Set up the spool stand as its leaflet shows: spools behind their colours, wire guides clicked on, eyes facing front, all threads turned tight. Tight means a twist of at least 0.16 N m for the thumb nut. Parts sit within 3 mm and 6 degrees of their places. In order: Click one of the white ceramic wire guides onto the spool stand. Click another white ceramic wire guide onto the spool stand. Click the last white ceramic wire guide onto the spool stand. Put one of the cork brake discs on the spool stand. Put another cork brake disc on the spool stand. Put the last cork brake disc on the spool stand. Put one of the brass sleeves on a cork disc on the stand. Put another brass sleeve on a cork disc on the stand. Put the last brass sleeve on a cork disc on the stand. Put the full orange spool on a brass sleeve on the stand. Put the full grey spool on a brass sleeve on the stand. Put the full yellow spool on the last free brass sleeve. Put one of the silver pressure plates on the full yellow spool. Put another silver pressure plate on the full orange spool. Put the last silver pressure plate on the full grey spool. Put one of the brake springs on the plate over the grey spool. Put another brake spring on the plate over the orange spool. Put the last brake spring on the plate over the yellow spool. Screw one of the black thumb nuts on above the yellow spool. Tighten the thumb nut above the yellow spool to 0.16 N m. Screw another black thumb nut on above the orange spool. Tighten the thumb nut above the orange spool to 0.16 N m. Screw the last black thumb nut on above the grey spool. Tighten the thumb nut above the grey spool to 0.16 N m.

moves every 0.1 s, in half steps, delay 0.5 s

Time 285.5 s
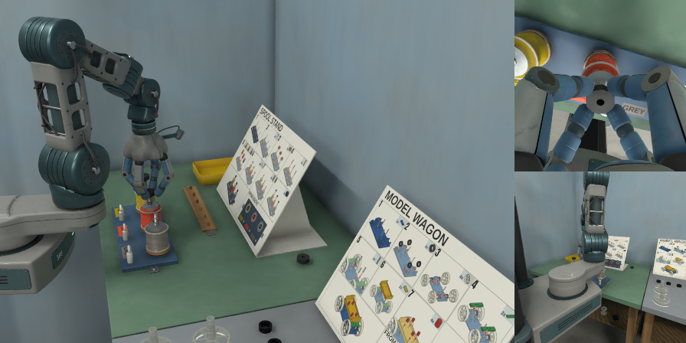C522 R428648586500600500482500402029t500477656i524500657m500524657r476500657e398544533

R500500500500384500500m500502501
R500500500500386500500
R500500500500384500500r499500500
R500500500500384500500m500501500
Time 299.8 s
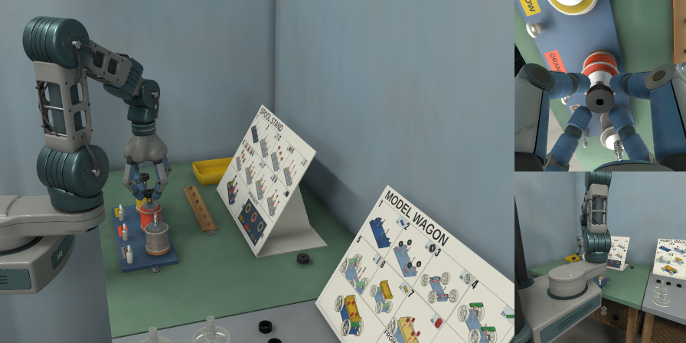C522 R428649586500600499580500440037t500472657i528500657m500528657r472500656e400544533

R500498500500382500500
R500500500500382500500
R500500500500382500500
R500500500500382500500
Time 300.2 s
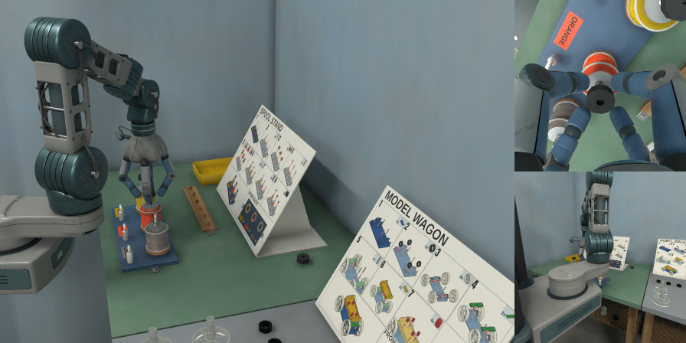C522 R428649586500600500597500523039t500471658i529500657m500529657r471500657e401544532

R500500500498382500500
R500500500500382500500
R500500500500382500500
R500500498500382500500
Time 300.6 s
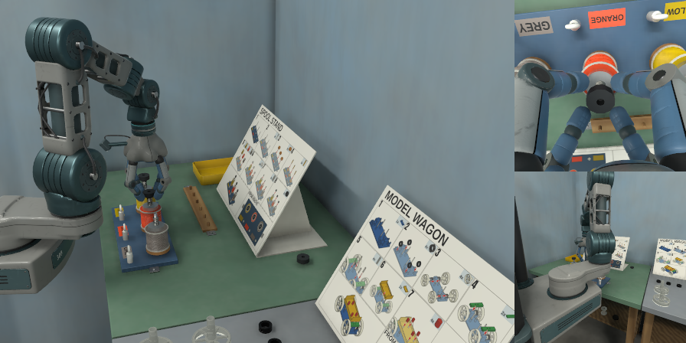C522 R428649586500600500546499589040t500470657i529500657m500529657r471500657e402544531

R500500500500380500500
R500500500500382500500
R500500500500382500500
R500500500502382500500
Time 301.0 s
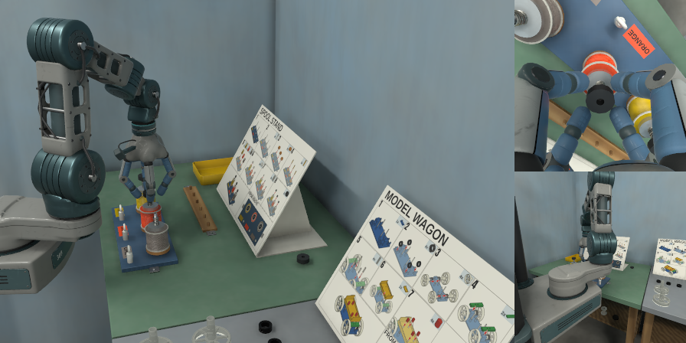C522 R428649586500600500462499592040t500470657i529500657m500529657r471500657e403544531

R500500500502382500500
R500500498500382498500
R500500500500390498500
R500498500500430500500
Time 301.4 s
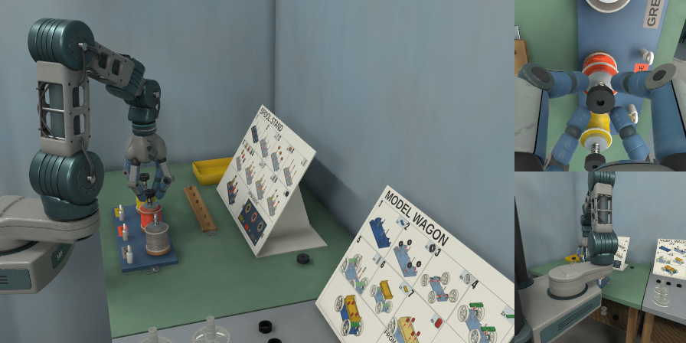C522 R428649586499600500405499530040t500470657i529500657m500529657r471500657e403545531

R500498500500474500500
R500500500500496500500
hold
Rt500505500i495500500m500495500r505500500
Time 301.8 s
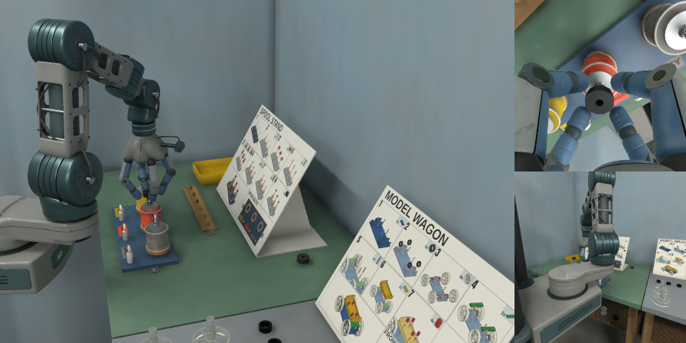C522 R428649586500600500415500447040t500470657i529500657m500529657r471500657e403545530

hold
R500500500500502500500t500505500i495500500m500495500r505500500
R500500500500504500500t500501499i498500499m500498499r502500499
R500500500500514500500t500506497i490500496m500490496r510500496
